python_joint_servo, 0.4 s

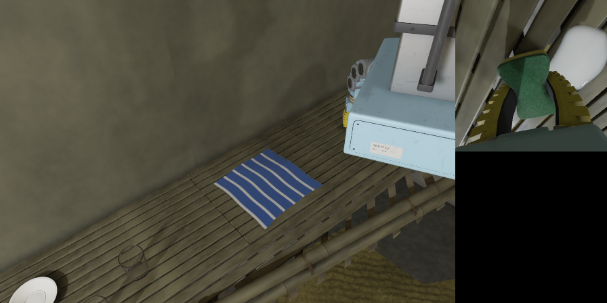R joints 21 30 -28 -4 -1 -25 15, 715 225 15, 0 0 -100, 35 -94 0, 42. Torso joints 353. Base. Camera -649 10 1046, 63 42 -65, 47 -88 -10
arm.servo_j([0.374, 0.518, -0.494, -0.067, -0.013, -0.431, 0.258])
arm.gripper.move(0.042)
torso.move(0.353)
base.move(0.000, 0.000, 0.000)

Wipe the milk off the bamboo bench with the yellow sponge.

arm.servo_j([0.453, 0.527, -0.484, -0.082, 0.015, -0.415, 0.251])
arm.gripper.move(0.038)
